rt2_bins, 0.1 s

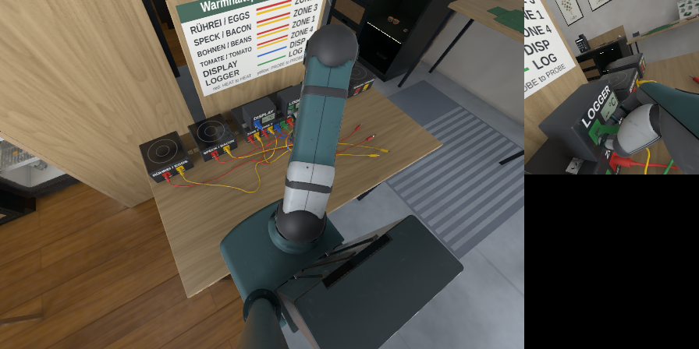R 505 -332 919, 89 0 -46, -1 -100 -2, 3, tips 14 35 123, 16 60 125, 7 45 63. Base. Head -31 62. Camera -5 140 1579, 40 -24 -88, -51 -86 0

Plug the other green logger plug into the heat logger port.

0 128 128 128 128 128 128 255 128 128 128 128 128 128 128 128 128 128 128 128 128 128
